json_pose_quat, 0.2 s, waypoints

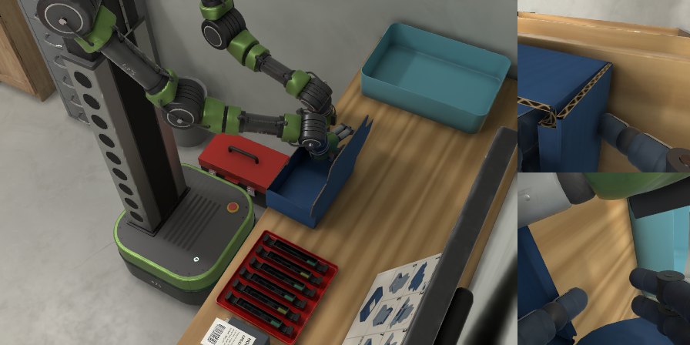R 598 157 106, 24 81 -53, 14 51 85, 31, tips 0 -20 143, 12 27 147, -12 28 147. L 517 152 27, 10 -30 -95, 0 95 -30, 4, tips 0 3 142, 12 -18 145, -12 -19 145. Base. Camera 1010 -932 1522, -33 49 -80, 86 50 -5
{"right": {"position": [0.598, 0.157, 0.106], "rotation": [0.069, 0.122, 0.866, 0.480], "gripper": 0.031, "thumb": [0.000, -0.020, 0.143], "index": [0.012, 0.027, 0.147], "middle": [-0.012, 0.028, 0.147]}, "left": {"position": [0.517, 0.152, 0.027], "rotation": [0.051, -0.006, 0.987, -0.153], "gripper": 0.004, "thumb": [0.000, 0.003, 0.142], "index": [0.012, -0.018, 0.145], "middle": [-0.012, -0.019, 0.145]}, "base": [0.000, 0.000, 0.000]}

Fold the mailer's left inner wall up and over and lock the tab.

{"right": {"position": [0.598, 0.157, 0.093], "gripper": 0.042, "thumb": [0.000, -0.031, 0.146]}, "left": {"rotation": [0.050, -0.006, 0.987, -0.154], "gripper": 0.000, "thumb": [0.000, 0.003, 0.141], "index": [0.012, -0.017, 0.145], "middle": [-0.012, -0.019, 0.146]}}
